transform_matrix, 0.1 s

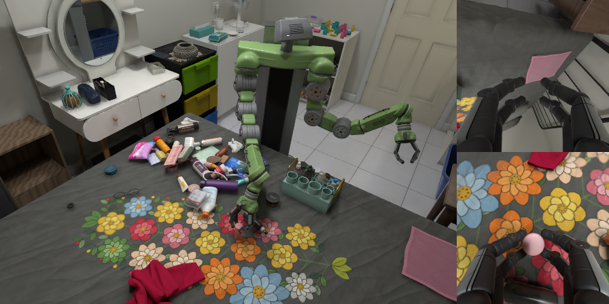R 776 -153 77, 43 -25 -87, -51 -86 0, 23, tips 18 -17 147, 18 21 146, -18 19 147, -18 -19 147. L 402 634 253, 70 12 -71, 25 88 40, 24, tips 18 20 147, 18 -20 147, -18 -20 147, -18 20 147. Base. Camera 1621 -142 1163, -78 -7 -62, -11 99 3
right matrix: 0.748 -0.506 0.429 0.776 -0.442 -0.862 -0.247 -0.153 0.495 -0.005 -0.869 0.077; gripper: 0.023; thumb: 0.018 -0.017 0.147; index: 0.018 0.021 0.146; middle: -0.018 0.019 0.147; ring: -0.018 -0.019 0.147
left matrix: -0.675 0.248 0.695 0.402 0.452 0.883 0.124 0.634 -0.583 0.398 -0.708 0.253; gripper: 0.024; thumb: 0.018 0.020 0.147; index: 0.018 -0.020 0.147; middle: -0.018 -0.020 0.147; ring: -0.018 0.020 0.147
base: 0.000 0.000 0.000

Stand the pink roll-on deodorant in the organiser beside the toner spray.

right gripper: 0.017; thumb: 0.018 -0.016 0.147; index: 0.018 0.017 0.147; middle: -0.018 0.018 0.147; ring: -0.018 -0.014 0.147
left matrix: -0.675 0.248 0.695 0.402 0.453 0.883 0.125 0.634 -0.583 0.399 -0.708 0.253; middle: -0.018 -0.019 0.147
